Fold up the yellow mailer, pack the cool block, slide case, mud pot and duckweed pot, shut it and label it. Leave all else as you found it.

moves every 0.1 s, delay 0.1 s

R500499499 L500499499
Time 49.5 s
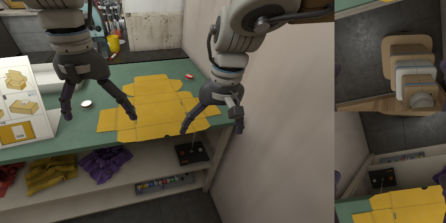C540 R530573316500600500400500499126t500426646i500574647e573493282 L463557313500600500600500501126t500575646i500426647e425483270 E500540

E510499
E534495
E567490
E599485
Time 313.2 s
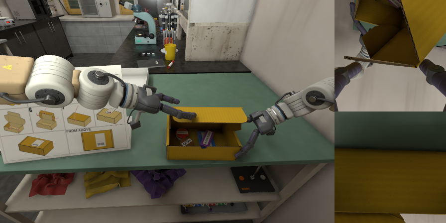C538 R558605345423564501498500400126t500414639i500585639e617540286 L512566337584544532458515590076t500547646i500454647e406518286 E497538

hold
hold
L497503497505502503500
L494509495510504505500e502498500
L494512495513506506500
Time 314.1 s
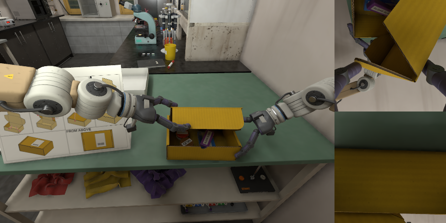C538 R558605345423564501498500400126t500414639i500585639e617540286 L510572336583545533467490594076t500547646i500454647e406518286 E497538

L499512506502501501500
L499511508498498499500
L500511507495496498500
L500510505495496499500i500502500
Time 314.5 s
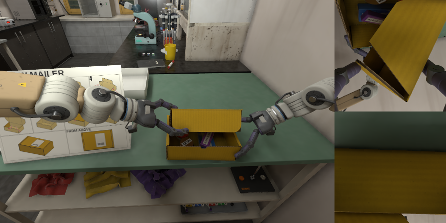C538 R558605345423564501498500400126t500414639i500585639e617540286 L510578338582546534469486594077t500547646i500453647e407522288 E497538

L501511502
L501512498501498502500
L500513495504499504500
L499513493505500505500i500503500
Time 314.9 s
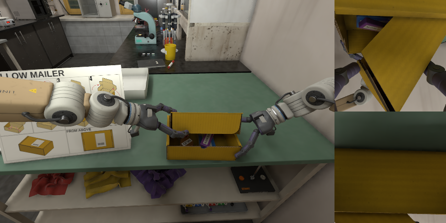C538 R558605345423564501498500400126t500414639i500585639e617540286 L510583340581547535466489593078t500547646i500452646e409525289 E497538

L499514493505500505500t500494500i500510500e506501502
L499514492503499503500t500488500i500518499e506501502
L499513492t500485499i500524498e503505502
L499509494i500519498e502506502
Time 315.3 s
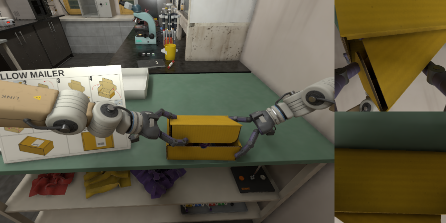C538 R558605345423564501498500400126t500414639i500585639e617540286 L510589337578549539466479592073t500546646i500456647e411525290 E497538

L499504496498499500500t500491500i500508500e501504501
Lt500495500i500501500
L499501497498500500500t500497500i500498500
Lt500498500
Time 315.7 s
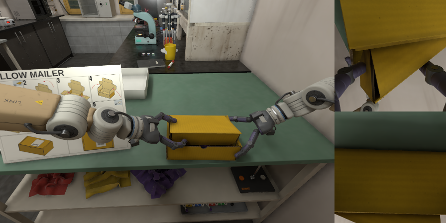C538 R558605345423564501498500400126t500414639i500585639e617540286 L510590337577550540466479592068t500545646i500461647e411526290 E497538

Lt500499500i500499500
Li500499500
Lt500499500
hold
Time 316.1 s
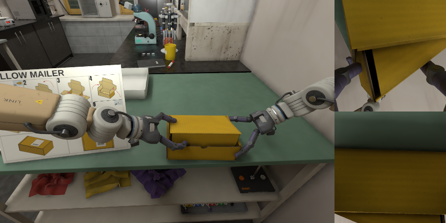C538 R558605345423564501498500400126t500414639i500585639e617540286 L510590336577550539467480592076t500547646i500454646e411526290 E497538

Lt500499500i500501500
Rt500513506i500482508
hold
Lt500498500i500504501
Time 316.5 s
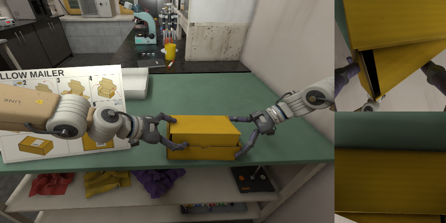C538 R558605345423564501498500400126t500414639i500585639e617540286 L510590336577550539467480592078t500548646i500453646e411526290 E497538

Lt500499500i500503501
L500499498498499500500t500503501i500498501
L500498496497499499500t500509500i500492500
L500498495496498499500t500510500i500490500
L500498495495498499500t500510500
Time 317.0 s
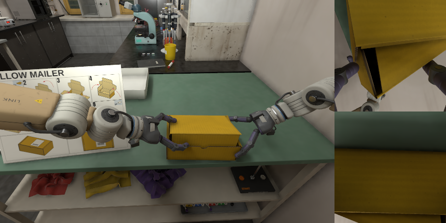C538 R558605345423564501498500400126t500414639i500586639e617540286 L510590335577551538465484592091t500555646i500446647e411525290 E497538

L500497494495499499500t500507500
L500496493495499499500t500505499
L500496493495498499500
L500496493495498499500t500500499
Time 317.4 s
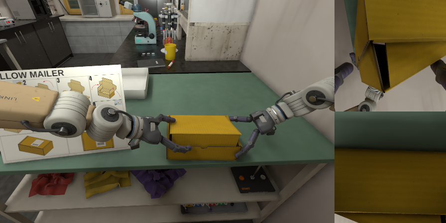C538 R558605344423564501498500400126t500414639i500586639e617540286 L511589333577553536463490592103t500562646i500442647e410524290 E497538

L500497494495499499500t500498500
L500497492496499500500t500497500
L500497488t500496501
L499496484499500500500t500494501
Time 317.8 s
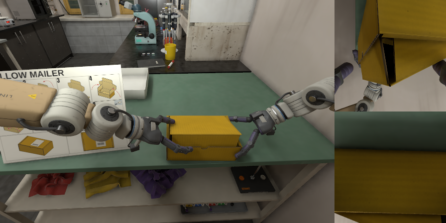C538 R558605344423564501499500400126t500415639i500586639e617540286 L511588330577554535461496592105t500564645i500442647e410523289 E497538

L499497483t500493501
L499497483498500500500t500492501
L499498484t500492502
L500499488t500492502
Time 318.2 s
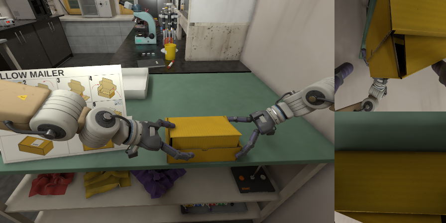C538 R558605344423564501499500400126t500416640i500586639e617540286 L511587323576555534461497592103t500562645i500442647e409521288 E497538

L500499493t500492502
Rt500511505i500480508 Lt500492501
Rt500510504i500484506
Rt500495499i500508498
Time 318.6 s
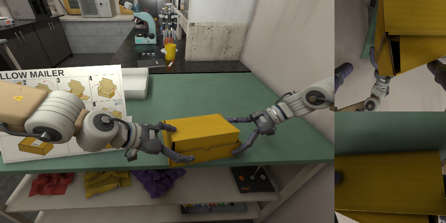C538 R558605345423564501498500400126t500427645i500570646e617540286 L511587322576555534461497592098t500557646i500442647e409521288 E497538

Ri500513496 Lt500497501
Rt500491497i500516495 Lt500498501
Ri500505498 Lt500499500
Lt500499500
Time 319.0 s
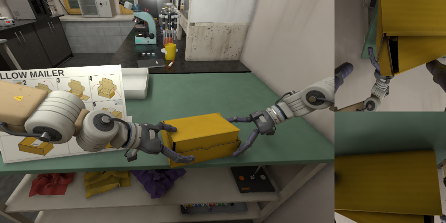C538 R558605345423564501498500400126t500422644i500581643e617540286 L511587322576555534461497592097t500556647i500442647e409521288 E497538

Ri500497501 Lt500499500
L499500499t500500501
Rt500498499i500501499 Lt500501500
Rt500486491i500513491 L499501500
Rt500483488i500517489 L499502501
Ri500515490 L498504501499500500500e501501501
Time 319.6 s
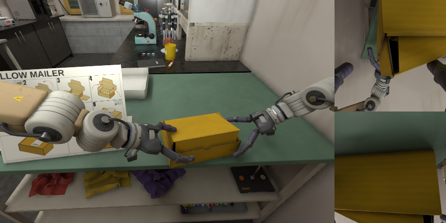C538 R558605345423564501498500400126t500414639i500584640e617540286 L511587322576555534461497592098t500557646i500442647e409521288 E497538

L498506501t500502500
L498506502t500502499
L498506503t500503499
L498506503
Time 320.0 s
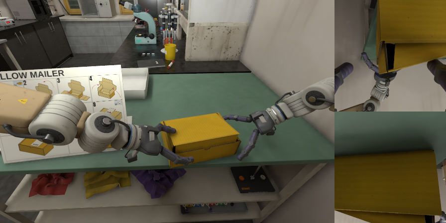C538 R558605345423564501498500400126t500404631i500596633e617540286 L510590323576555534461497592099t500558646i500442647e409522289 E497538

L498506503
L498506503t500502500
L498506503
L498506502
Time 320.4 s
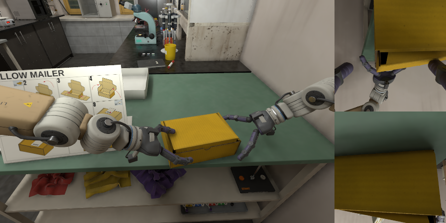C538 R558605345423564501498500400126t500404631i500596633e617540286 L510592324576555534461497592100t500559646i500442647e409524289 E497538

L498505501
L498504501
L498503501
hold
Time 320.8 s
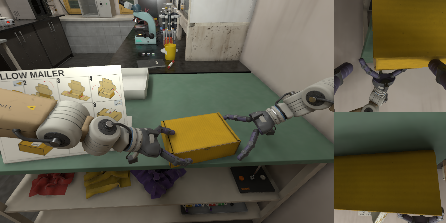C538 R558605345423564501498500400126t500404631i500596633e617540286 L510594325576555534461497592100t500559646i500442647e409526290 E497538

hold
Lt500502501
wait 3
R503493499t500513509i500489507 L497490500t500490500i500511500
R506488499t500514510i500488508 L493478501498499499500t500489499i500512500
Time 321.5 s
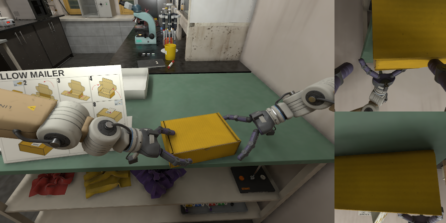C538 R558605345423564501498500400126t500404632i500596633e617540286 L510594325576555534461497592100t500559647i500442647e409526290 E497538

R507485498t500513509i500489507 L484472502496493497500i500512500
R506484496t500511507i500487508 L475472504494487495500t500494499i500512500e479484487
R505482496500501499500t500510505i500488507 L467473508491482493500t500496500i500512500e475486484
R503482496500502498500t500509504i500489506 L463475510489479491500t500496500i500512500e474488482
